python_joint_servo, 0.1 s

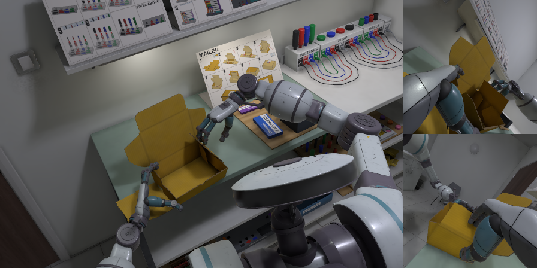R joints 115 34 -72 78 134 -72 -68, 788 -4 932, -11 40 -91, -23 88 42, 71, tips 22 12 153, 30 103 154, 6 105 155. L joints 33 53 -8 120 125 -13 5, 669 209 877, 22 -97 -8, -95 -20 -25, 119, tips 21 45 130, 30 -160 131, 6 -160 131. Torso joints 280. Base. Camera -270 260 1879, 75 -15 -64, -29 -95 -11
right.servo_j([2.011, 0.593, -1.256, 1.357, 2.345, -1.259, -1.189])
right.gripper.move(0.071)
right.move_thumb(0.022, 0.012, 0.153)
right.move_index(0.030, 0.103, 0.154)
right.move_middle(0.006, 0.105, 0.155)
left.servo_j([0.574, 0.927, -0.138, 2.103, 2.180, -0.228, 0.082])
left.gripper.move(0.119)
left.move_thumb(0.021, 0.045, 0.130)
left.move_index(0.030, -0.160, 0.131)
left.move_middle(0.006, -0.160, 0.131)
torso.move(0.280)
base.move(0.000, 0.000, 0.000)

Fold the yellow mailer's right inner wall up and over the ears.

right.servo_j([2.003, 0.574, -1.270, 1.364, 2.340, -1.233, -1.189])
right.gripper.move(0.072)
right.move_thumb(0.021, 0.012, 0.153)
right.move_index(0.030, 0.104, 0.154)
left.servo_j([0.578, 0.943, -0.157, 2.097, 2.193, -0.220, 0.114])
left.move_middle(-0.002, -0.157, 0.133)
